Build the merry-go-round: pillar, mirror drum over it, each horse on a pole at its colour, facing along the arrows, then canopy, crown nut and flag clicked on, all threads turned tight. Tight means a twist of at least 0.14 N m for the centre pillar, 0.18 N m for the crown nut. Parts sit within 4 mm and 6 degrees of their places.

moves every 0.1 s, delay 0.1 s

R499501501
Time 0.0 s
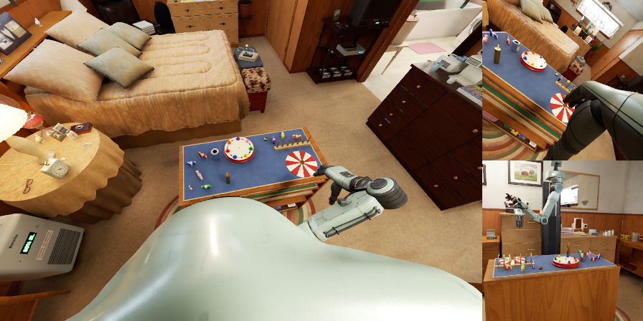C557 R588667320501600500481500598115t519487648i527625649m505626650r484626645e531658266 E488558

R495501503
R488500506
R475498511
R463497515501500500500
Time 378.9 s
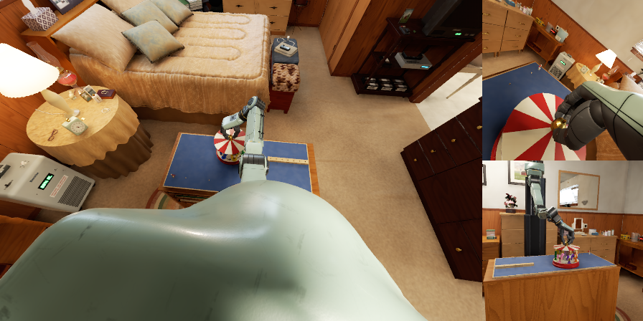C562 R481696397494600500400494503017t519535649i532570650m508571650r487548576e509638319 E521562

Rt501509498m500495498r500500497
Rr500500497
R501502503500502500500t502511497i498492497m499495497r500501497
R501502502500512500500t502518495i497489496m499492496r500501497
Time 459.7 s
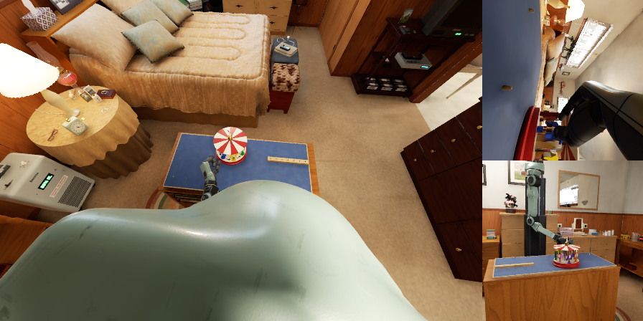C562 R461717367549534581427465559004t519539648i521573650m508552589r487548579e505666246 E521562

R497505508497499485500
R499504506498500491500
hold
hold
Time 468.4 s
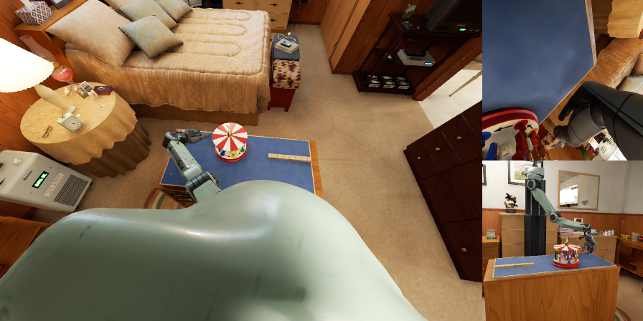C562 R442703404582537544442558558004t519540649i521573650m508552590r487548579e464643301 E521562

Re502526490
Re501527490
Re501527491
Re500526492
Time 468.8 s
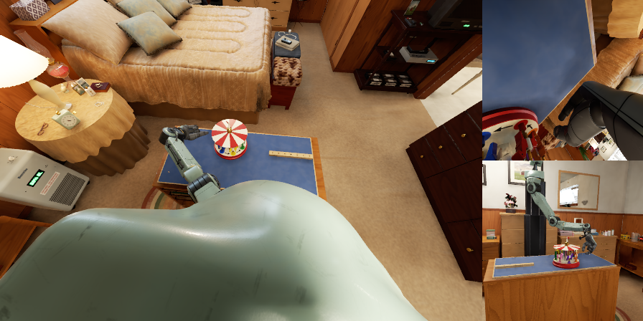C562 R442695404582537545442558558004t519540649i521573650m508552590r487548579e465644299 E521562

Re500525493
Re499524493
Re499523494
Re498523494
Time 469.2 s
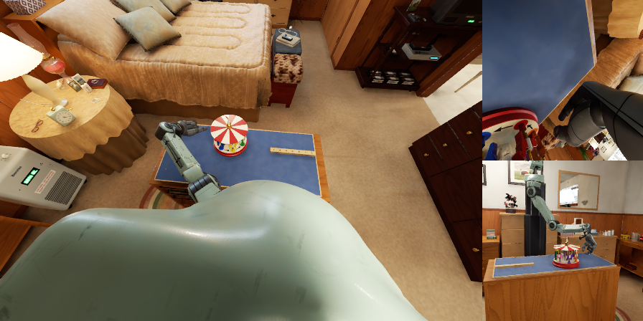C562 R442686404582537544442558558004t519540649i521573650m508552590r487548579e465645299 E521562

Re498523495
Re498522496
Re497521496
Re497521496
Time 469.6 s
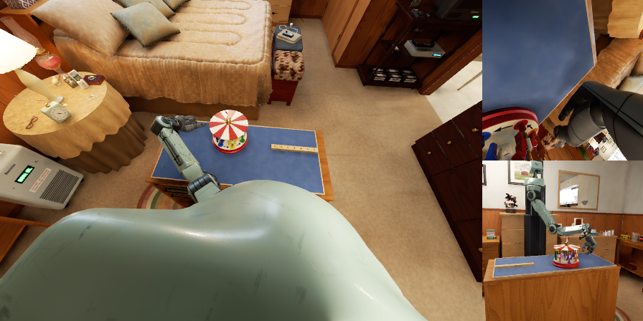C562 R442676404582537545442558558004t519540649i521573650m508552590r487548579e465644299 E521562

Re497521497
Re496520497
Re496519498
Re496519498
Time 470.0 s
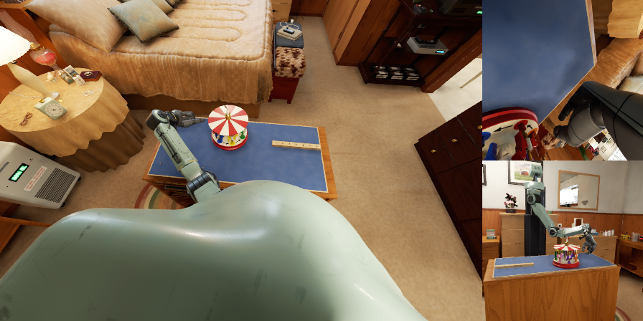C562 R442668404582537544442558558004t519540649i521573650m508552590r487548579e464644300 E521562

Re495519498
Re495519499
Re495519499
Re495517499
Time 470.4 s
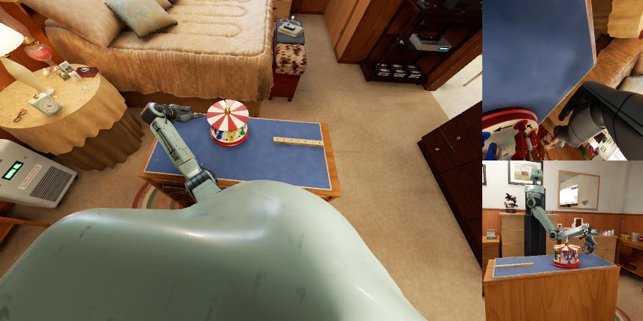C562 R442658404582537544442558558004t519540649i521573650m508552590r487548579e463642301 E521562

Re495514498
Re495512498
Re495511498
R500503501
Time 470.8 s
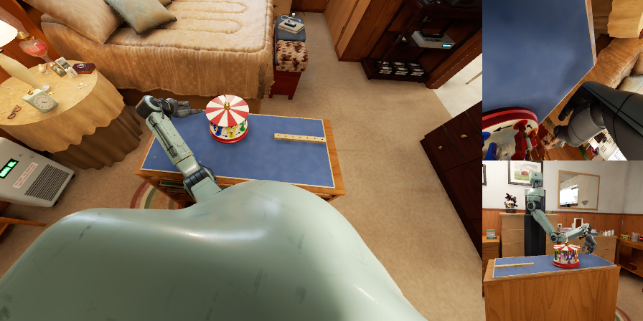C562 R442651404582537544443558558004t519540649i521573650m508552590r487548579e462640303 E521562

Re496508497
hold
Re497507496
hold
